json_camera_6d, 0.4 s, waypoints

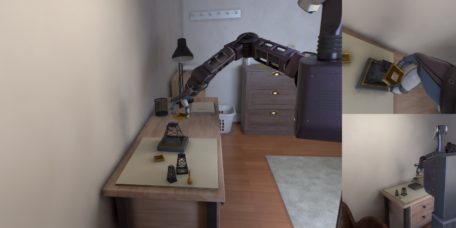R 43 4 1139, 6 94 32, -81 -15 57, 48, tips 13 8 104, 21 69 105, 6 69 105, -8 35 47, -18 35 43. Base. Camera 529, -5 -95 -32
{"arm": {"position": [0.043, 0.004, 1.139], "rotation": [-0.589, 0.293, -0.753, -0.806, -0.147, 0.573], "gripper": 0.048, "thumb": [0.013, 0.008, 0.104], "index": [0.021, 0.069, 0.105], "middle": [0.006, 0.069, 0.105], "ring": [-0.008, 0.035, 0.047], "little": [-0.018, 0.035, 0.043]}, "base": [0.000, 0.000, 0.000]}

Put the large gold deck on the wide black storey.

{"arm": {"position": [0.005, 0.014, 1.142], "rotation": [-0.317, 0.323, -0.892, -0.947, -0.059, 0.315], "gripper": 0.033, "thumb": [0.014, 0.027, 0.102], "index": [0.019, 0.060, 0.105], "middle": [0.005, 0.059, 0.103], "ring": [-0.008, 0.035, 0.047], "little": [-0.018, 0.035, 0.043]}, "base": [0.000, 0.000, 0.000]}
